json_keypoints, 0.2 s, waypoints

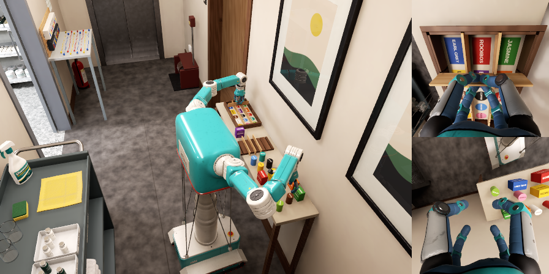R 263 -411 1130, 0 -1 -100, 91 41 0, 59, tips 0 -36 123, 36 0 123, 0 36 123, -36 0 123. L 496 603 922, -5 -3 -100, 78 63 -6, 2, tips 0 7 121, 8 0 122, 0 -8 122, -8 0 122. Base. Camera -431 -1201 2276, 26 72 -65, 94 -34 -1
{"right": {"points": [262.5, -410.0, 1249.7, 226.7, -426.9, 1129.6, 299.2, -394.4, 1129.7], "thumb": [0.0, -36.4, 122.9], "index": [36.4, 0.0, 123.0], "middle": [0.0, 36.4, 123.0], "ring": [-36.4, 0.0, 123.0]}, "left": {"points": [502.0, 606.7, 1041.6, 504.3, 610.3, 921.2, 487.4, 596.5, 922.5], "thumb": [0.0, 7.0, 121.3], "index": [7.8, 0.0, 122.4], "middle": [0.0, -8.3, 122.3], "ring": [-8.2, 0.0, 122.0]}, "base": [0.0, 0.0, 0.000]}

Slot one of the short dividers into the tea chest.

{"right": {"points": [262.8, -410.2, 1249.6, 226.7, -427.2, 1129.6, 299.6, -394.5, 1129.6], "thumb": [0.0, -35.8, 122.4], "index": [36.7, 0.0, 123.0], "middle": [0.0, 36.7, 123.0], "ring": [-36.7, 0.0, 123.0]}, "left": {"points": [503.5, 606.9, 1038.8, 505.2, 609.5, 918.4, 489.7, 596.9, 919.6], "thumb": [0.0, -16.0, 102.4], "index": [-28.2, -1.0, 86.5], "middle": [1.0, 27.7, 87.3], "ring": [26.7, -1.0, 88.1]}, "base": [0.1, 0.0, 0.000]}
